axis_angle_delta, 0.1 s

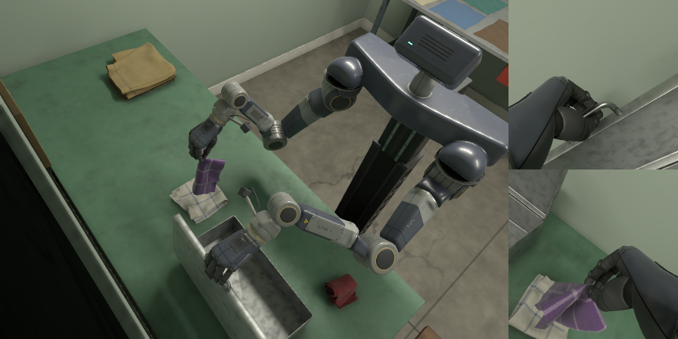R 509 -367 1062, 7 0 -100, 100 -1 7, 0, tips 14 47 122, 22 57 126, 4 56 124, -13 52 122, -27 54 110. L 730 -6 1144, 40 -2 -92, -91 4 -40, 0, tips 14 -49 121, 22 -53 125, 4 -52 123, -13 -50 122, -28 -56 109. Base. Camera 935 265 2041, -44 -40 -80, -77 63 10

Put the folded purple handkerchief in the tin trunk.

right position: 0.0 0.0 0.0; rotation: -0.90 -0.44 -0.07 0.1; thumb: 0.4 2.1 -1.1; index: -0.1 -1.6 -0.6; middle: 0.0 -0.6 -0.2; ring: 0.0 0.0 0.0; little: 0.0 0.0 0.0
left position: 0.6 0.0 0.2; rotation: 0.04 -0.65 0.76 0.1; thumb: 0.4 -1.8 -1.0; index: -0.2 1.3 -0.6; middle: 0.1 0.3 -0.1; ring: 0.0 -0.1 0.0; little: 0.0 0.1 0.0
base: 0.0 0.0 0.0
